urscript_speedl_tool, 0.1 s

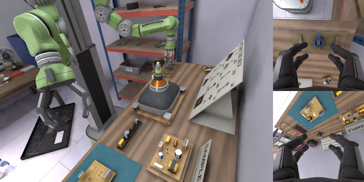R -218 268 272, 21 85 -49, 92 0 39, 60, tips 18 -38 147, 18 38 147, -18 38 147, -18 -38 147. L 195 474 990, 0 100 0, 52 1 86, 59, tips 18 37 147, 18 -38 147, -18 -38 146, -18 38 147. Base. Camera 557, -8 59 80, 99 13 0

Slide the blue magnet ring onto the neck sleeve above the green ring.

speedl(in_tool([0.000, 0.000, 0.000, 0.00, 0.00, 0.00]), a=5) # right
rq_move(135) # right
set_thumb([0.000, 0.000, 0.000]) # right
set_index([0.000, 0.000, 0.000]) # right
set_middle([0.000, 0.000, 0.000]) # right
set_ring([0.000, 0.000, 0.000]) # right
speedl(in_tool([0.007, -0.002, 0.078, 0.00, 0.00, 0.00]), a=5) # left
rq_move(161) # left
set_thumb([0.000, -0.056, 0.000]) # left
set_index([0.000, 0.057, 0.000]) # left
set_middle([0.000, 0.057, 0.000]) # left
set_ring([0.000, -0.057, 0.000]) # left
set_base([0.000, 0.000, 0.00])
